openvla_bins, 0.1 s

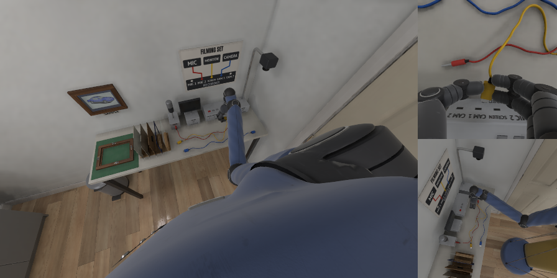R 139 -160 1138, 2 52 85, -96 23 -12, 12, tips 0 -17 158, 15 16 159, -15 19 160. Base. Camera 931, 0 -55 -84

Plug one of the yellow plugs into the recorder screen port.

122 128 132 128 123 119 0 128 128 128 128 128 128 128 128 128 128 128 128
